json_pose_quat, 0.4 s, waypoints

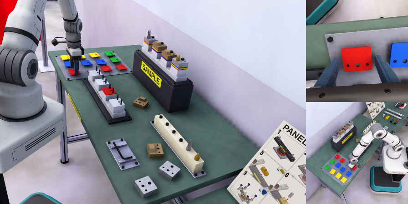R 510 172 29, 0 -1 -100, 55 84 0, 65. Base. Camera -458 -724 691, 77 35 -53, 48 -87 13
{"arm": {"position": [0.510, 0.172, 0.029], "rotation": [0.000, 0.286, 0.958, -0.003], "gripper": 0.065}, "base": [0.000, 0.000, 0.000]}

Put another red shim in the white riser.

{"arm": {"position": [0.511, 0.172, 0.022], "gripper": 0.025}}
